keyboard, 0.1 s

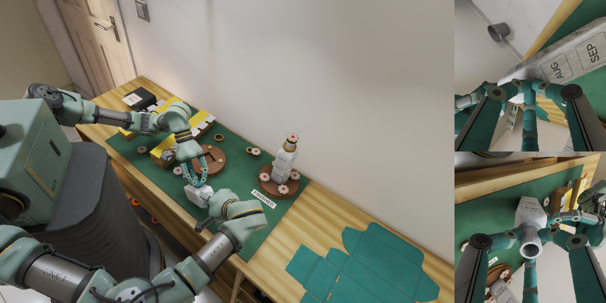R -23 702 414, -38 70 60, -4 -67 75, 23, tips 0 -19 146, 16 11 146, -17 10 146. L -71 730 495, 30 71 -64, -35 71 61, 1, tips 0 11 146, 6 -2 146, -6 -4 147. Base. Camera 898, 3 75 66, 100 -4 0

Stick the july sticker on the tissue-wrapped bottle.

R> x15 L> a2 r2 w1 x1
